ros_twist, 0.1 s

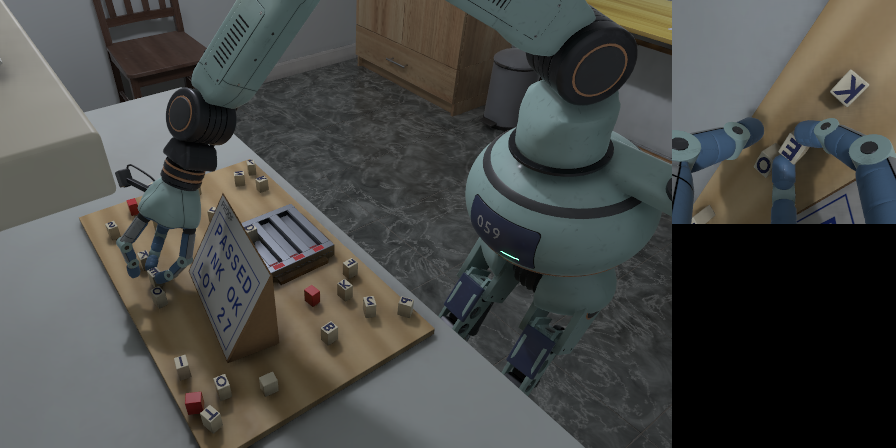R 606 -230 854, 50 4 -87, -86 -6 -50, 25, tips 0 -25 146, 16 8 147, -16 9 147. Base. Camera 723 435 1429, -45 -64 -62, -82 58 0

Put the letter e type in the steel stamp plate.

twist: {linear: {x: -0.034, y: -0.016, z: 0.152}, angular: {x: -0.05, y: 0.08, z: 0.35}}
gripper: {position: 0.010}
thumb: {thumb_x: 0.000, thumb_y: 0.000, thumb_z: 0.000}
index: {index_x: 0.000, index_y: 0.000, index_z: 0.000}
middle: {middle_x: 0.000, middle_y: 0.000, middle_z: 0.000}
cmd_vel: {linear: {x: 0.000, y: 0.000}, angular: {z: 0.00}}
